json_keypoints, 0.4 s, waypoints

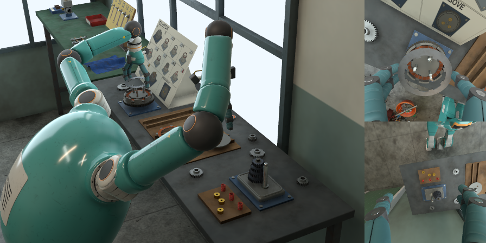R 398 -187 360, 0 0 -100, 0 100 0, 126, tips 0 -75 146, 12 74 147, -12 74 147. L 353 628 121, 0 0 -100, 49 -87 0, 100, tips 0 60 146, 12 -57 147, -12 -57 147. Base. Camera -108 -1412 1070, 27 83 -49, 94 -33 -4
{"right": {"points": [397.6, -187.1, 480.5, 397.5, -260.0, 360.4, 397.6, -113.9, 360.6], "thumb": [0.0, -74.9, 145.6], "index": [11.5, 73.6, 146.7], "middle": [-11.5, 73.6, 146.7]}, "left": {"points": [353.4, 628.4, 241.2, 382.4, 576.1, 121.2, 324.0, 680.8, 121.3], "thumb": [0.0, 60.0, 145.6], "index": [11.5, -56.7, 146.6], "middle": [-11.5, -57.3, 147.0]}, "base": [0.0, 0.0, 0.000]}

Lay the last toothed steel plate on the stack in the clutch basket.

{"right": {"points": [397.6, -187.3, 480.5, 397.4, -260.2, 360.4, 397.5, -114.1, 360.6]}, "left": {"points": [353.0, 629.1, 238.1, 378.6, 583.9, 117.9, 327.3, 675.6, 118.4], "thumb": [0.0, 53.0, 146.9], "index": [11.5, -52.8, 147.4], "middle": [-11.5, -52.1, 147.8]}, "base": [-0.1, 0.1, 0.000]}
